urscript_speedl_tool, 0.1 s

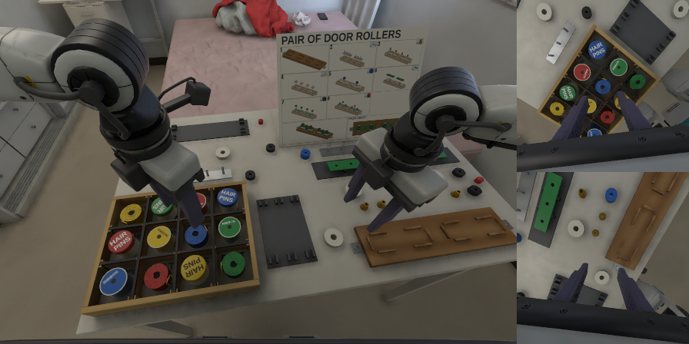R 212 416 226, 0 100 0, 41 0 -91, 62. L -135 361 199, 0 100 0, 81 0 -59, 61. Base. Head 0 52. Camera 509, 0 79 62, 100 0 0

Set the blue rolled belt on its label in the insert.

halt
